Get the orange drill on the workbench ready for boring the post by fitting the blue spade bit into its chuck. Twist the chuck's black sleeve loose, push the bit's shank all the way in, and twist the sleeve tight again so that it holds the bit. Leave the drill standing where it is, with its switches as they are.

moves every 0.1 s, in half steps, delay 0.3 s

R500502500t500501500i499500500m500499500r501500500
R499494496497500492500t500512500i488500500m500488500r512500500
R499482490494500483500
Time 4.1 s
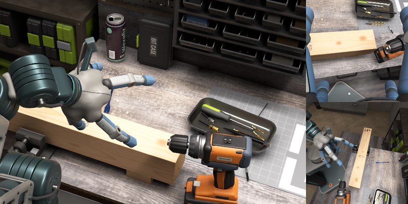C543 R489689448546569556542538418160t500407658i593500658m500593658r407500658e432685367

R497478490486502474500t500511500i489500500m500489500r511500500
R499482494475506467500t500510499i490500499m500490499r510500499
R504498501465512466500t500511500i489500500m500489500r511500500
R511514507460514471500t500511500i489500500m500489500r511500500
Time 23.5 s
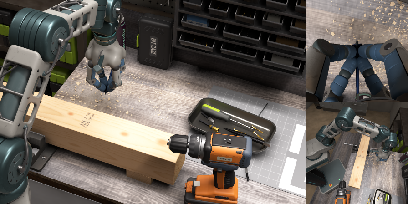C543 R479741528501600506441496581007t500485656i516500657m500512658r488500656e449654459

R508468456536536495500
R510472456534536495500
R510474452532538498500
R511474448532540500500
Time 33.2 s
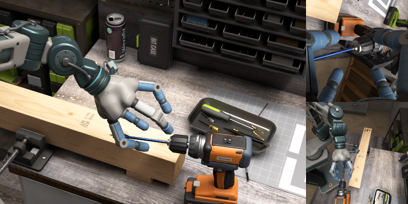C543 R512707449574566491543442431079t500451657i549500657m500549657r451500657e419636413

hold
hold
hold
R512512498t500505500i495500500m500495500r505500500
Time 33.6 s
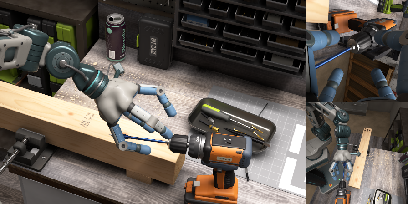C543 R513708448578561486533442426079t500451657i549500657m500549657r451500657e420637416

R526522496
R536532495t500505500
R540534495t500505500i495500500m500495500r505500500
R533528493t500505500i495500500m500495500r505500500
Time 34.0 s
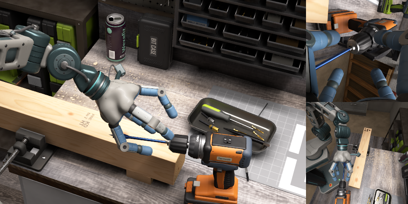C543 R516710448578561486533441426073t500454657i546500657m500546657r454500657e422637418

R523520495t500505500i495500500r505500500
R512512498t500505500i495500500m500496500r505500500
R504506499t500505500i495500500m500496500r505500500
Rt500505500i495500500m500496500r505500500
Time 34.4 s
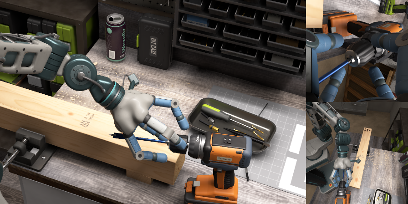C543 R523715447578561486533441426061t500461657i540500657m500541657r459500657e427637422

Rt500505500i495500500m500496500r505500500
Rt500505500i495500500m500496500r505500500
Rt500505500i495500500m500496500r505500500
Rt500505500i495500500m500496500r505500500
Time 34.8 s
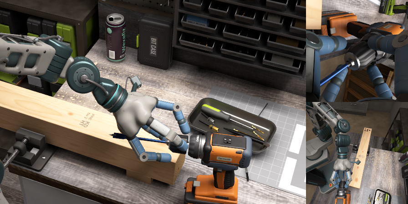C543 R523716447578561486533441426052t500466657i535500657m500537657r464500657e428637422

Rt500505500i501500500m500496500r505500500
Rt500505500m500496500r505500500
Rt500500499m500496500r505500500
Rt500505498i490500497m500494498r506500498
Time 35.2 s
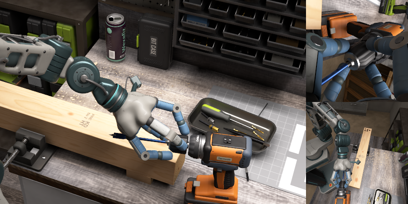C543 R523716447578561486533441426041t500472658i533500658m500532657r470500657e428637422

Rt500513494i478500492m500481492r519500491
Rt500518492i472500488m500475488r524500487
hold
Rt500518491i471500486m500473486r527500485
Rt500520490i468500484m500470484r530500483
R500502500498500500500t500522489i465500482m500467482r532500481
R500502502486500502500
R500502502474500504500r532500481
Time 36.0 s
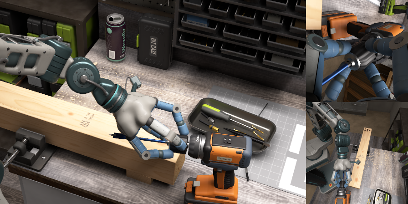C543 R523716447578561486533442426036t500474656i531500657m500530657r473500657e428637422

R500502502469500506500
R500502502467500507500
R500502502467500507500
R501502504466500505500
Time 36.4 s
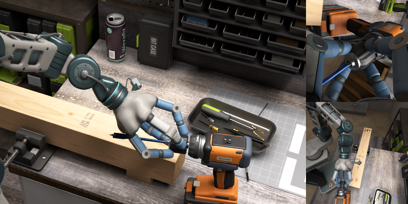C543 R523716447576560476535430438036t500475656i531500657m500529656r473500657e430639427

R500502502466500505500
R500502502467500507500
R502502502471500506500
R502502502474500504500
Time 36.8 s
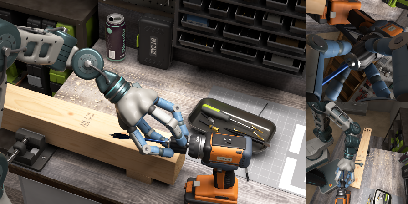C543 R523716447575555463537419454036t500475656i531500657m500529656r473500657e435642437

R500502502476500503500
R500502500478500505500
hold
hold
